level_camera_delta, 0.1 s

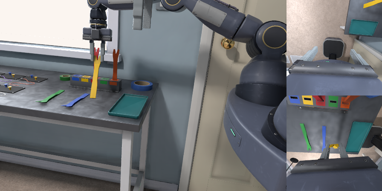R -180 172 919, 1 99 -14, 100 -1 -2, 29. L 0 15 584, 0 100 0, 18 0 98, 110. Camera 344, 2 33 94, 100 -7 0

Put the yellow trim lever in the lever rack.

R500483513518504499491 L500500500500500500500
